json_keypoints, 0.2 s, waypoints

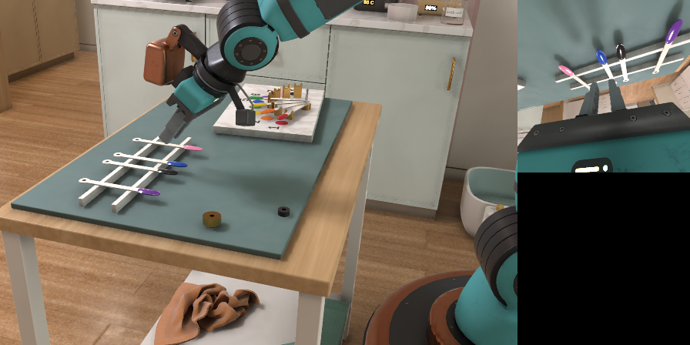R 657 87 798, 60 -6 -80, 9 100 0, 19. Camera 254 881 1138, 27 -87 -42, -95 -31 4
{"arm": {"points": [585.1, 94.4, 894.4, 655.1, 68.0, 798.6, 658.7, 106.9, 798.4]}}

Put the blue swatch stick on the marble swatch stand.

{"arm": {"points": [587.5, 101.5, 880.9, 660.3, 83.7, 785.2, 659.2, 122.8, 785.1]}}
